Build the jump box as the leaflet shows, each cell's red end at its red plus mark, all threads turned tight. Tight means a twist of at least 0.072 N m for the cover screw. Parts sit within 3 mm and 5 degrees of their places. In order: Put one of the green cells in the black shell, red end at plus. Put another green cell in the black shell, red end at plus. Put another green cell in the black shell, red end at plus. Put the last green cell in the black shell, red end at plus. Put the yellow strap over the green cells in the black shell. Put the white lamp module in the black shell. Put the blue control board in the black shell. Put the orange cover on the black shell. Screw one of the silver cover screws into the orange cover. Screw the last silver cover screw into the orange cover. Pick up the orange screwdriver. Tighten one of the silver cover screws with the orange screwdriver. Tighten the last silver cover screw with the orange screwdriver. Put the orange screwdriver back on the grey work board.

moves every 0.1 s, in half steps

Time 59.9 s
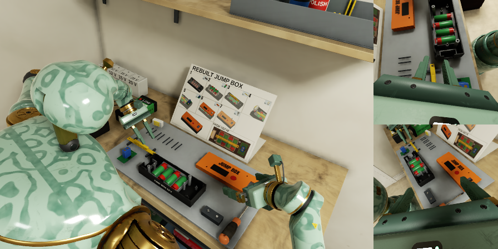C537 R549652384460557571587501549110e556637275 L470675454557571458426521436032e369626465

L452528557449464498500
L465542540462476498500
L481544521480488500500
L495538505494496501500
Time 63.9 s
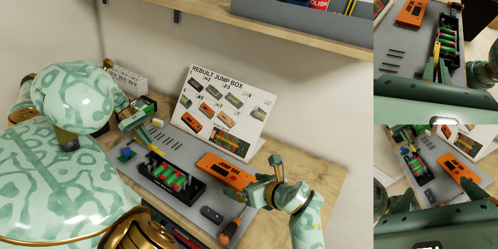C537 R549652384460558571587501549110e556637275 L475678449565558451441499420011e368629465

L571498400
L570504398
L569510402
L557512420
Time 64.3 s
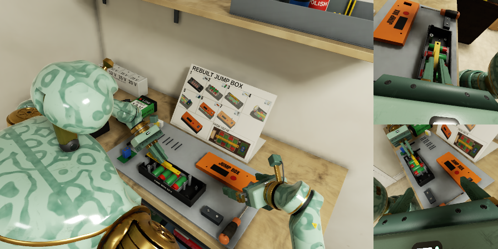C537 R549652384460558571587501549110e556637275 L491679427565558451440499420011e385630470

L543508439
L523504466
L509502487
L500500498
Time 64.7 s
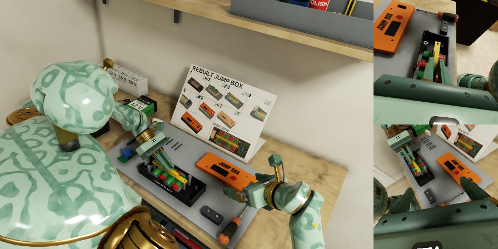C537 R549652384460558571587501549110e556637275 L496680421565558451440499420011e394630471

hold
L500498500502500500500
hold
L498500498
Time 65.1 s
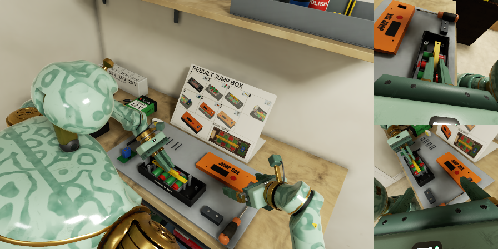C537 R549652384460557571587501549110e556637275 L496680421565558452440500420011e394630471

hold
hold
L499500504
L499500506498498498500
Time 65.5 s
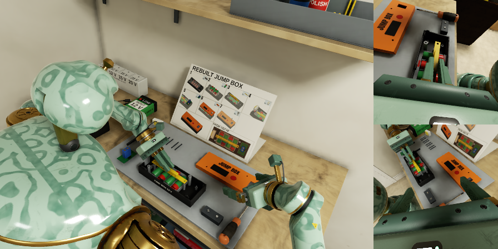C537 R549652384460557571587501549110e556637275 L496680421565558452441500420011e394630471

L499502506499498496500
L499506506
L499512504
L500516500
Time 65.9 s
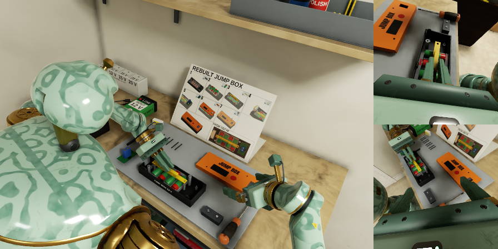C537 R549652384460557571587501549110e556637275 L495683422567557452441500419011e393632471

L500516500
L500510500
L500506500
hold
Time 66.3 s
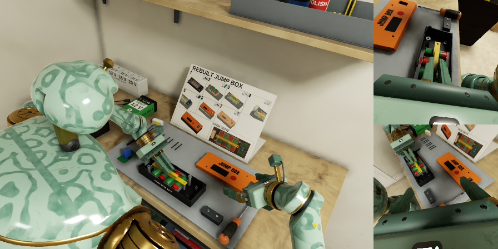C537 R549652384460557571587501549110e556637275 L496685422567557452441500419011e393633471

hold
hold
L498502500
L498504500
L500504498
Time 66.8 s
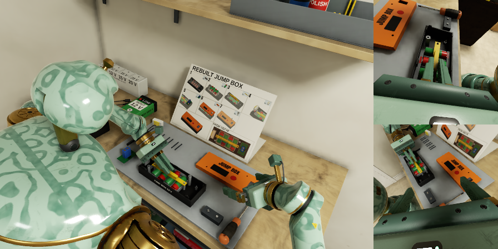C537 R549652384460557571587501549110e556637275 L495685423567557452441500419011e393634471

L500504498
hold
L498500500500500500512
hold
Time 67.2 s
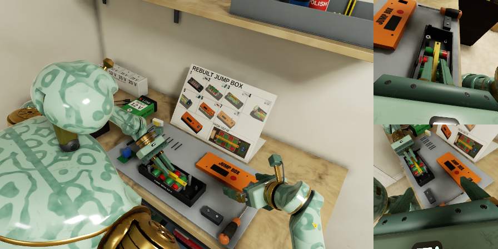C537 R549652384460557571587501549110e556637275 L495686422567557452441500419023e393634471

L500500500
hold
hold
L498496500
L498492500
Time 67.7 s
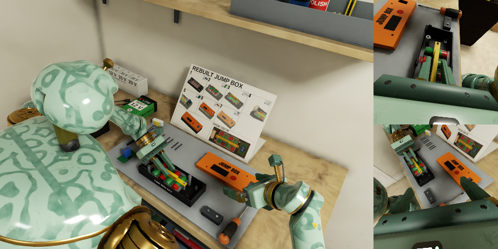C537 R549652384460557571587501549110e556637275 L495686422567557452441500419023e393634471

L500482500
L499472504502502498500
L495468524512506500500
L488472551524514501500
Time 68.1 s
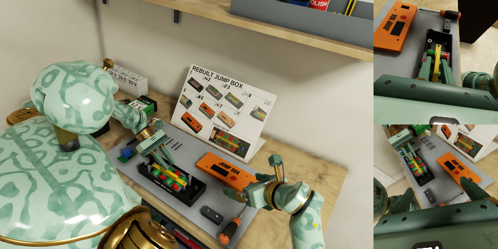C537 R549652384460557571587501549110e556637275 L495680426565560453438506421023e392630471

L481486584540526504500
L475496611552538506540
L472502625556546507540
L472506629557550510535
